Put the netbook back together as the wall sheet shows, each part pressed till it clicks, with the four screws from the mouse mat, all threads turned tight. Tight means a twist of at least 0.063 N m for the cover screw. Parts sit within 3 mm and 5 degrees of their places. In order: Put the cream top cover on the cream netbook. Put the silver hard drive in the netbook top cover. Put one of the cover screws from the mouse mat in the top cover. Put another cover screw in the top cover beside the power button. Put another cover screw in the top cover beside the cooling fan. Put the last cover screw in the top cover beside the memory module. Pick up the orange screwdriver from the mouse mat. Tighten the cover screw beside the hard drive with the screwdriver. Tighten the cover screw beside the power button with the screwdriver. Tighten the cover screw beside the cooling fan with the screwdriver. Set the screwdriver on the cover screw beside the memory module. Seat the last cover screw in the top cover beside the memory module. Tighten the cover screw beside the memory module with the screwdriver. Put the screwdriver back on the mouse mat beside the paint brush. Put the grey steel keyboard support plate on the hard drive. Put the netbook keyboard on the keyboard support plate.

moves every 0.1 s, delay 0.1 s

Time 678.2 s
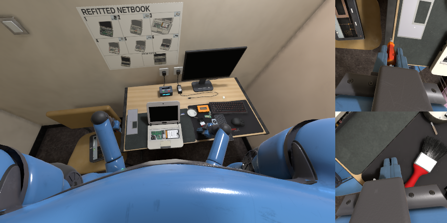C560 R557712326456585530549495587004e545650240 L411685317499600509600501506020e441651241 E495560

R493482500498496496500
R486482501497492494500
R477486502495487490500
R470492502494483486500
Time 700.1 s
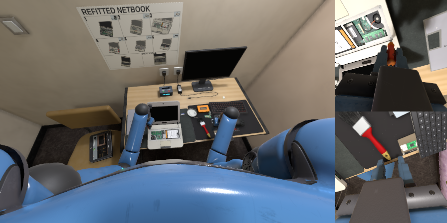C560 R582691321500600500599500489030e550651250 L463690326500600500410500544020e445650251 E495560

L500500499
L500498499
hold
hold
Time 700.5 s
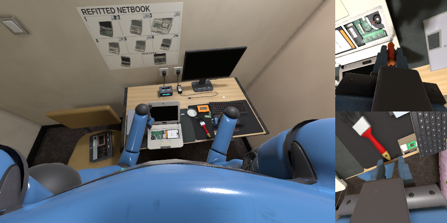C560 R582691321500600500599500489030e550651250 L463690326500600500410500544020e444650250 E495560

L501501499
L500503499
hold
hold
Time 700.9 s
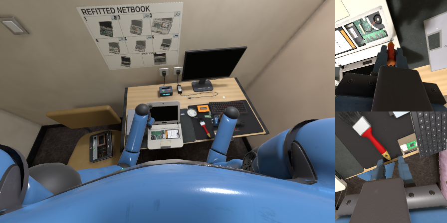C560 R582691321500600500599501489030e550651250 L463690326500600500410500544020e444650250 E495560

L500500500
L500497500
hold
L500499501
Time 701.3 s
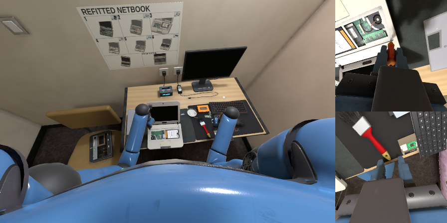C560 R582691321500600500599500489030e550651250 L463690326500600500410500544020e445650250 E495560

L500501500
L499503500
hold
hold
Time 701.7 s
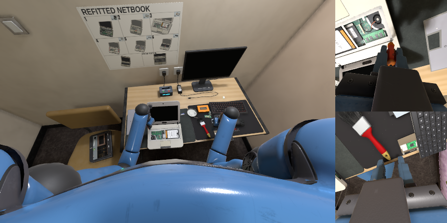C560 R582691321500600500599501489030e550651250 L463690326500600500410500544020e444650250 E495560

L500502500
L500503500500503500500
L500504500500523500500
L500504500500544500500
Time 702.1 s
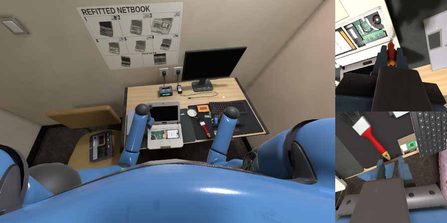C560 R582691321500600500599501489030e550651250 L463690326500600500413500550020e444650251 E495560

L500504500500553500500
L500504500500555500500
L500504500500556500500
L500504500500555500500
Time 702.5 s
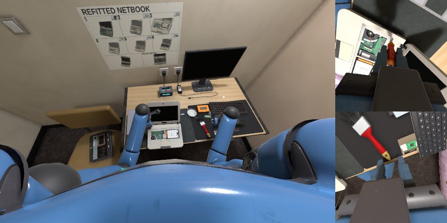C560 R582691321499600500599501489030e550651250 L463690326500600500475500597020e444650251 E495560

L500504500500555500500
L500504500500556500500
L500504500500556500500
L499504500500555500500
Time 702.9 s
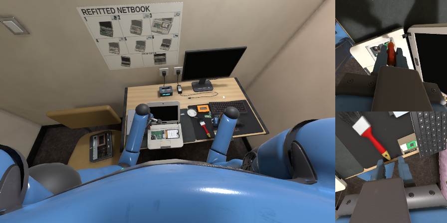C560 R582691321499600500599501489030e550651250 L463690326500600500555500583020e444650251 E495560

L499504500500555500500
L499504500500556500500
L500503500500556500500
L500503500500555500500
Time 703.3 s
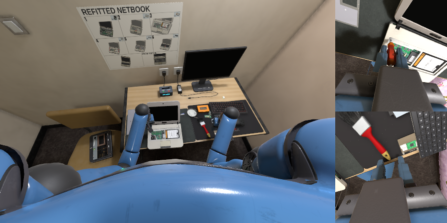C560 R582691321499600500599501489030e550651250 L463690326500600500599500515020e444650251 E495560

L500503500500555500500
L499503500500555500500
L499503500500555500500
L499503500500556501500
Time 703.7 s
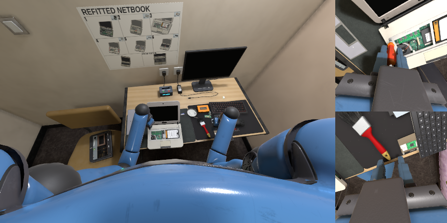C560 R582691321499600500599501489030e550651250 L463690326501600500578499437020e444650251 E495560

L500503500501556501500
L500503501501555500500
L499503501500555500500
L499503501500556500500
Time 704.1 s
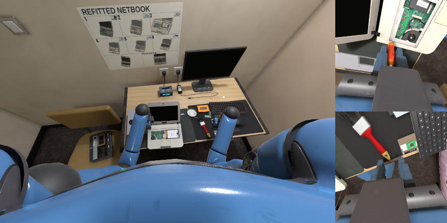C560 R582691321500600500599501489030e550651250 L463690326500600500505500400020e444650251 E495560

L500503500501556500500
L500503500501555500500
L500503500500555500500
L500503500500555500500
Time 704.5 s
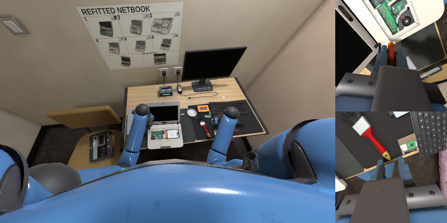C560 R582691321500600500599501489030e550651250 L463690326500600500429500429020e444650251 E495560

L500503500500556500500
L499502500500552500500
L499498500500532500500
L500493500500508500500
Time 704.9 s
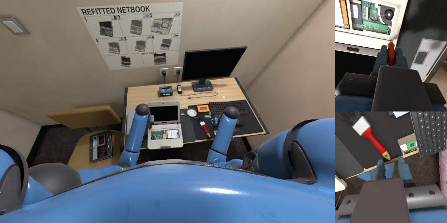C560 R582691321499600500599501489030e550651250 L463690326500600500400500498020e444650251 E495560

L500493501500479500500
L500497500500456500500
L500499500500447500500
L500499500500446500500
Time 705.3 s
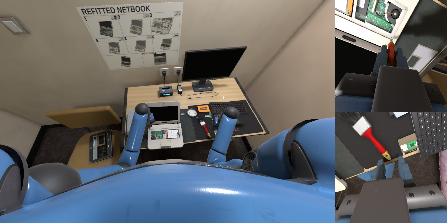C560 R582691321500600500599500489030e550651250 L463688326500600500409500459020e445650251 E495560

L500500500500446500500
L500500500500446500500
L500500500500446500500
L500500500500445500500
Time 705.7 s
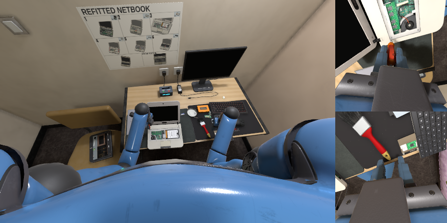C560 R582691321500600500599500489030e550651250 L463688326500600500469500405020e445650251 E495560

L500500499500445500500
L500500499500446500500
L500499500500445500500
L500499500500445500500
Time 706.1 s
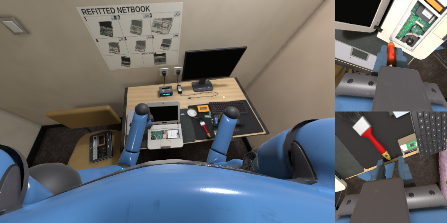C560 R582691321500600500599500489030e550651250 L463689326500600500550500413020e444650251 E495560

L500500500500446500500
L500500500499446500500
L500500500499445500500
L500500500500445500500
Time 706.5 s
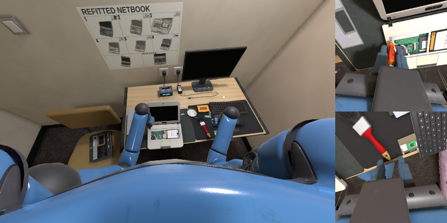C560 R582691321500600500599500489030e550651250 L463688326500600500598500479020e445650251 E495560

L500500500500445500500
L500500500500446500500
L500500500500446500500
L500500500500445500500
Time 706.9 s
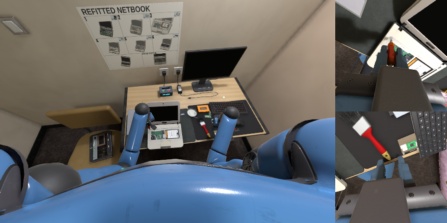C560 R582691321500600500599500489030e550651250 L463689326500600500581500558020e445650251 E495560

L500499500500445500500
L500499500500446500500
L500500500500446500500
L500500500500445500500
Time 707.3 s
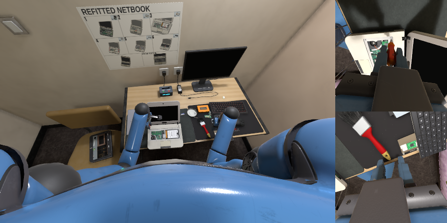C560 R582691321500600500599500489030e550651250 L463689326500600500511500599020e445650251 E495560

L500500499500445500500
L500500499500446500500
L500500500500446501500
L500499500500449501500
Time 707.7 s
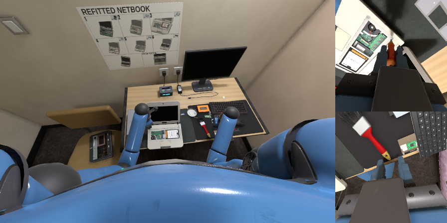C560 R582691321500600500599500489030e550651250 L463689326500600500434500575020e444650251 E495560

L500499500500468500500
hold
L500500500
L500500500500500500500
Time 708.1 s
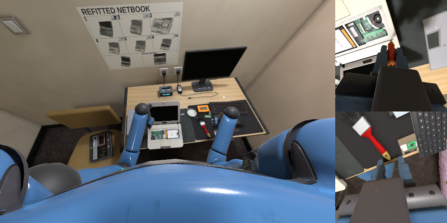C560 R582691321500600500599500489030e550651250 L463689326500600500410500544020e445650251 E495560

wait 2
L500502499
L501503499
L501502499
hold
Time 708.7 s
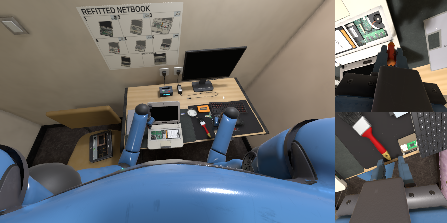C560 R582691321500600500599500489030e550651250 L463690326500600500410500544020e444650250 E495560

L500502500
L500503500
hold
L500501500
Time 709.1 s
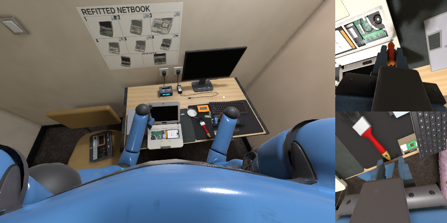C560 R582691321500600500599500489030e550651250 L463690326500600500410500544020e444650250 E495560

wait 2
L500502500
L500503500500503500500
L500503500500523500500
L500503500500544500500
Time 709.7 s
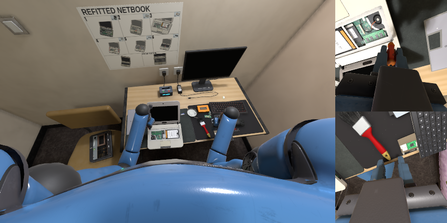C560 R582691321500600500599501489030e550651250 L463690326500600500411500546020e444650251 E495560

L499503500500553500500
L499503500500555499500
L499503500500555500500
L500503500500555500500
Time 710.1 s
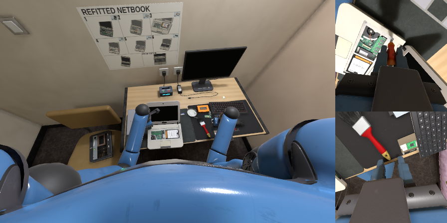C560 R582691321499600500599501489030e550651250 L463690326500600500465500594020e444650250 E495560

L500503500500556500500
L500503500500556500500
L500503500500555500500
L500503500500555500500
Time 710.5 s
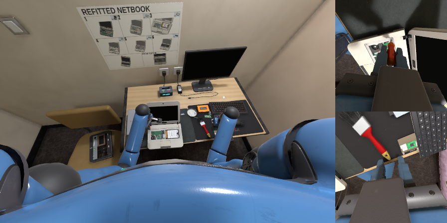C560 R582691321500600500599501489030e550651250 L463690326500600500546500589020e444650250 E495560

L500503500500556500500
L500503500500556500500
L500503500500555500500
L500503501499555500500
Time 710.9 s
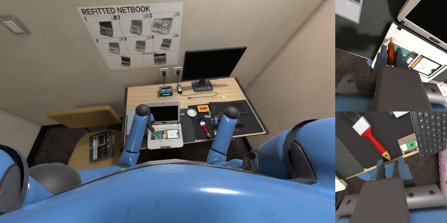C560 R582691321500600500599501489030e550651250 L463690326500600501597500525020e444650250 E495560

L500503501499556500500
L500503500500556499500
L500503500500555499500
L500503500500555500500
